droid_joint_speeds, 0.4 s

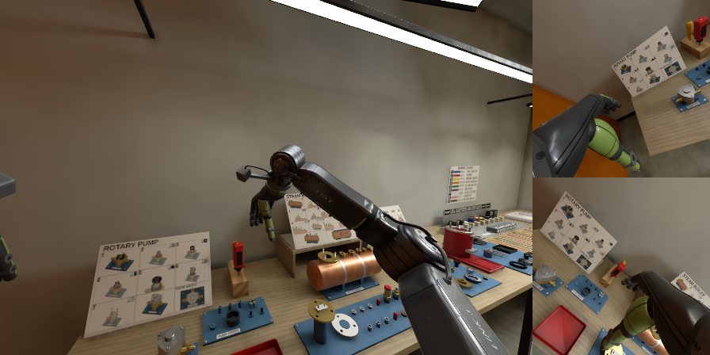R joints 112 45 -70 82 -102 97 -145, 546 -261 414, 0 0 -100, 100 0 0, 96, tips 15 -12 123, 21 106 124, 4 106 125, -13 107 122, -28 104 102. L joints 118 45 -77 92 84 -97 46, 506 222 417, 0 0 -100, -100 0 0, 96, tips 15 12 123, 21 -106 124, 4 -106 125, -13 -107 122, -28 -104 102. Torso joints 363. Base. Head -28 6. Camera 103 -42 615, 88 -46 -11, -47 -88 0

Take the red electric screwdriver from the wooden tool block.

[0.01, 0.01, 0.00, 0.02, 0.00, 0.01, 0.01, 0.00, 0.000, 0.000, 0.000, 0.000, 0.000, 0.000, 0.000, 0.000, 0.000, 0.000, 0.000, 0.000, 0.000, 0.000, 0.000, 0.01, 0.01, 0.01, 0.02, 0.01, -0.01, 0.01, 0.00, 0.000, 0.000, 0.000, 0.000, 0.000, 0.000, 0.000, 0.000, 0.000, 0.000, 0.000, 0.000, 0.000, 0.000, 0.000, 0.000, 0.243, 0.057, -0.185, 0.00, 0.00]
